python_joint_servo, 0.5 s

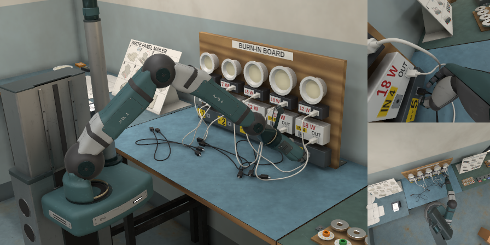R joints -59 39 93 1 98, 405 627 63, -18 86 -49, 87 -10 -49, 16, tips 15 26 124, 15 70 125, 6 43 72. Torso joints 473. Base. Camera 1169 -713 802, -65 66 -38, 73 68 -5
arm.servo_j([-1.024, 0.676, 1.625, 0.020, 1.705])
arm.gripper.move(0.016)
arm.move_thumb(0.015, 0.026, 0.124)
arm.move_index(0.015, 0.070, 0.125)
arm.move_middle(0.006, 0.043, 0.072)
torso.move(0.473)
base.move(0.000, 0.000, 0.000)

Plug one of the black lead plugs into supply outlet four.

arm.servo_j([-1.084, 0.500, 1.715, 0.105, 1.707])
arm.gripper.move(0.015)
arm.move_thumb(0.015, 0.025, 0.124)
arm.move_index(0.015, 0.069, 0.125)
arm.move_middle(0.006, 0.043, 0.074)
base.move(0.000, 0.000, -0.001)
